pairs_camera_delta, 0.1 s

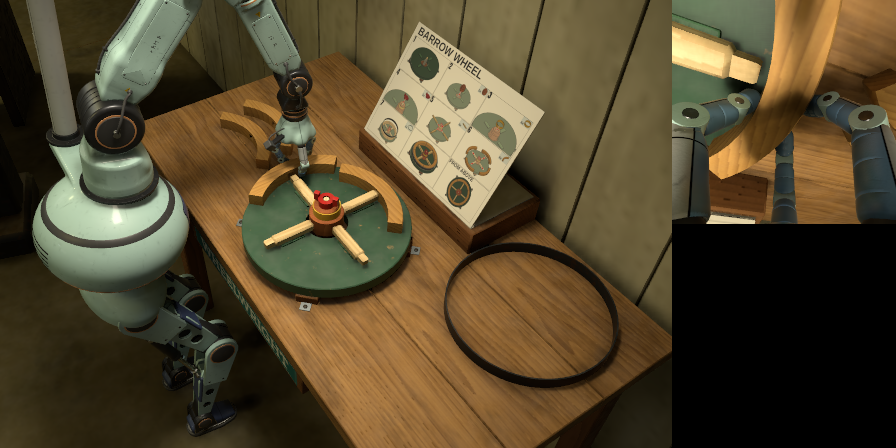R -95 -149 1703, 0 68 73, -36 -68 64, 35, tips 0 -31 147, 19 12 145, -20 12 145. Base. Camera 1207, 0 -69 -73

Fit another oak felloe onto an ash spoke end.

position x=+3 y=+4 z=-3 rotation rx=+0.0 ry=-0.1 rz=-0.2 grip=-15 thumb thumb_x=+0 thumb_y=+16 thumb_z=-6 index index_x=-1 index_y=-10 index_z=-2 middle middle_x=+0 middle_y=-8 middle_z=-2 | base forward=+0 left=+0 turn_left=+0.0
